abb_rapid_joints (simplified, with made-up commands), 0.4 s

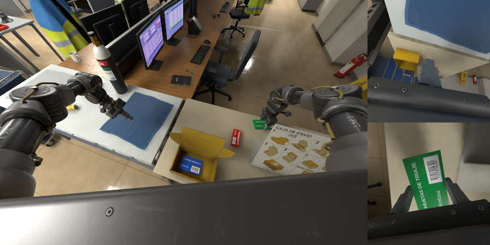R joints 72 44 -120 49 -51 6 21, 526 -585 90, -1 -18 -98, -99 11 -1, 69. L joints 75 28 -104 40 -72 47 -8, 569 281 193, -23 -60 -77, 94 -35 0, 0. Torso joints 929. Base. Head -4 57. Camera 118 -7 811, 54 -4 -84, -8 -100 0
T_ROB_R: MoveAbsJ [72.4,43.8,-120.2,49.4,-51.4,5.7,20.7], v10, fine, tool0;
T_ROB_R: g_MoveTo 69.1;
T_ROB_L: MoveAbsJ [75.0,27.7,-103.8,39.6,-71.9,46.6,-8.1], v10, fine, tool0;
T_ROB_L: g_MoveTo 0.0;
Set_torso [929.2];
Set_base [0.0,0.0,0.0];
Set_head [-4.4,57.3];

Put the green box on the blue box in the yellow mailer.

T_ROB_R: MoveAbsJ [73.9,37.3,-112.2,53.1,-62.9,0.0,41.9], v300, fine, tool0;
T_ROB_R: g_MoveTo 59.1;
T_ROB_L: MoveAbsJ [74.9,28.3,-102.7,40.6,-72.1,45.5,-7.8], v20, fine, tool0;
